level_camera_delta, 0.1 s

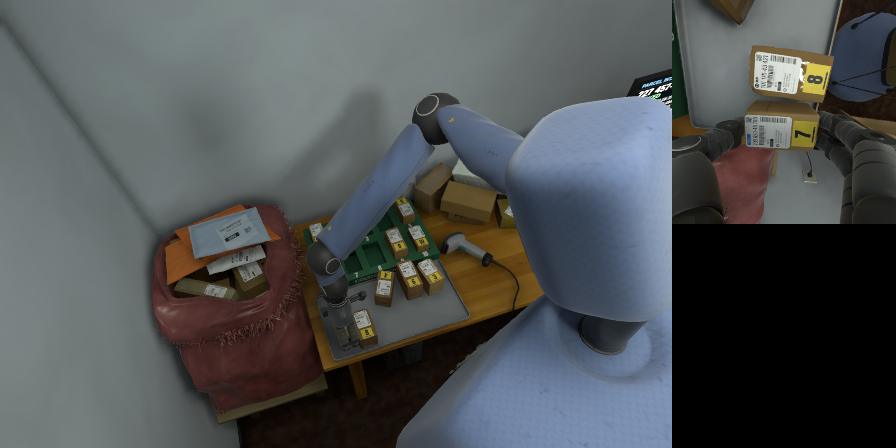R -112 1194 574, -1 100 0, 34 0 -94, 82, tips 0 -57 176, 15 48 178, -15 48 178. Base. Camera 2034, -9 77 64, 99 11 0

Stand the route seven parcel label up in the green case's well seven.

R501445512500500500485t500519499i500484498m500484498 B500500500
